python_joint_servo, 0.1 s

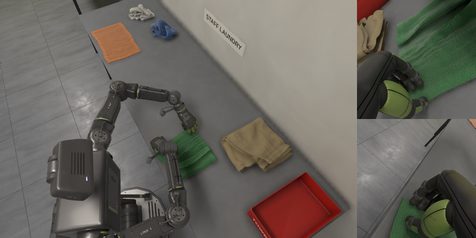R joints 78 -13 -91 80 97 -56 -31, 278 254 20, -1 0 -100, -48 88 0, 17, tips 15 31 124, 21 63 125, 4 63 125, -12 64 122, -28 66 109. L joints 61 77 -69 95 112 -55 -51, 458 357 21, 3 -3 -100, -54 84 -4, 17, tips 15 -31 125, 21 -63 125, 4 -63 126, -13 -63 122, -28 -65 109. Torso joints 327. Base. Camera 360 -273 1166, 4 53 -85, 99 -14 -4
right.servo_j([1.368, -0.233, -1.593, 1.389, 1.692, -0.982, -0.543])
right.gripper.move(0.017)
right.move_thumb(0.015, 0.031, 0.124)
right.move_index(0.021, 0.063, 0.125)
right.move_middle(0.004, 0.063, 0.125)
right.move_ring(-0.012, 0.064, 0.122)
right.move_little(-0.028, 0.066, 0.109)
left.servo_j([1.073, 1.338, -1.204, 1.653, 1.963, -0.963, -0.893])
left.gripper.move(0.017)
left.move_thumb(0.015, -0.031, 0.125)
left.move_index(0.021, -0.063, 0.125)
left.move_middle(0.004, -0.063, 0.126)
left.move_ring(-0.013, -0.063, 0.122)
left.move_little(-0.028, -0.065, 0.109)
torso.move(0.327)
base.move(0.000, 0.000, 0.000)

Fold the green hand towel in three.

right.servo_j([1.362, -0.234, -1.597, 1.386, 1.688, -0.979, -0.546])
right.move_index(0.021, 0.062, 0.125)
right.move_middle(0.004, 0.064, 0.125)
left.servo_j([1.067, 1.334, -1.206, 1.648, 1.963, -0.957, -0.899])
left.move_thumb(0.015, -0.031, 0.124)
left.move_middle(0.004, -0.064, 0.125)
left.move_little(-0.027, -0.065, 0.109)
